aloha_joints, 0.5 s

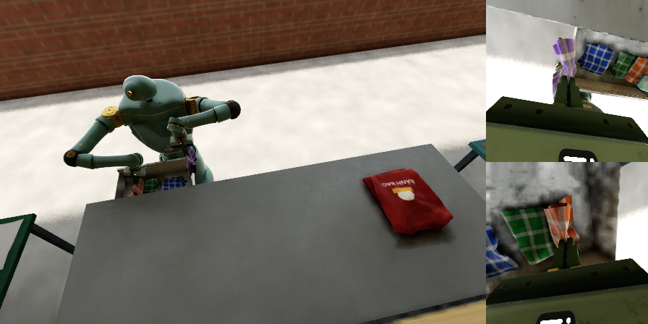R joints 103 37 -108 129 -143 117 55, 393 -195 765, 1 -32 -95, 1 -95 32, 3. L joints 134 45 -96 127 149 -108 115, 403 160 970, -1 0 -100, -2 -100 0, 3. Torso joints 184. Base. Camera 1302 377 1955, -62 7 -78, 16 99 -4
[2.340, 0.781, -1.681, 2.223, 2.600, -1.891, 2.007, 0.03, 1.797, 0.645, -1.886, 2.252, -2.494, 2.040, 0.952, 0.03, 0.184, 0.000, 0.000, 0.000]

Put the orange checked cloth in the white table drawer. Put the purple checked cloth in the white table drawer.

[2.340, 0.781, -1.680, 2.223, 2.600, -1.890, 2.007, 0.00, 1.750, 0.359, -1.983, 2.057, -2.530, 2.144, 1.003, 0.04, 0.184, 0.000, 0.000, 0.000]
